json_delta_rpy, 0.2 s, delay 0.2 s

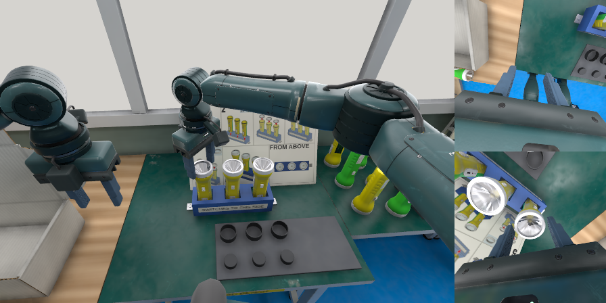R 509 33 173, 0 0 -100, -77 64 0, 61. L 379 216 221, 0 0 -100, -1 -100 0, 52. Base. Head -4 40. Camera 114 -6 548, 76 -5 -64, -7 -100 0

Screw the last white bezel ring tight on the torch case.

{"right": {"position": {"x": -0.2, "y": 0.1, "z": -0.6}, "rotation": {"roll": 0.0, "pitch": 0.0, "yaw": 0.2}, "grip": 0.50}}
